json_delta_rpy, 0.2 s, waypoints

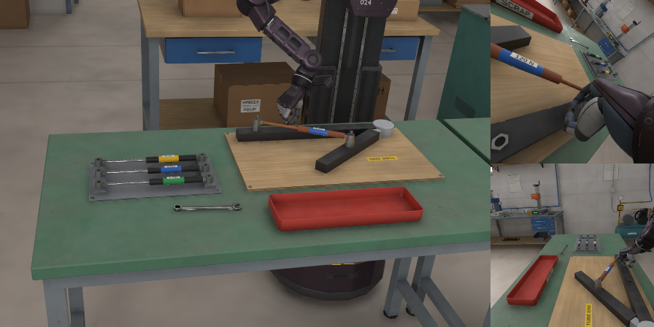R 418 -300 47, 0 0 -100, 71 -70 0, 2, tips 15 28 90, 15 48 91, 6 38 53, -9 36 47, -18 36 43. Base. Camera 2115 -643 843, -87 11 -48, 9 99 6

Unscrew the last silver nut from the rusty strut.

{"arm": {"position": {"x": -0.2, "y": -0.2, "z": -14.8}, "rotation": {"roll": 0.0, "pitch": 0.0, "yaw": 0.2}, "grip": 0.00, "thumb": {"thumb_x": 1.0, "thumb_y": 4.5, "thumb_z": -1.5}, "index": {"index_x": 1.0, "index_y": -5.0, "index_z": -2.0}, "middle": {"middle_x": 0.0, "middle_y": 0.0, "middle_z": -0.1}, "ring": {"ring_x": -0.2, "ring_y": 0.2, "ring_z": -0.2}, "little": {"little_x": 0.4, "little_y": -0.7, "little_z": 0.2}}, "base": {"forward": 0.1, "left": 0.0, "turn_left": 0.0}}
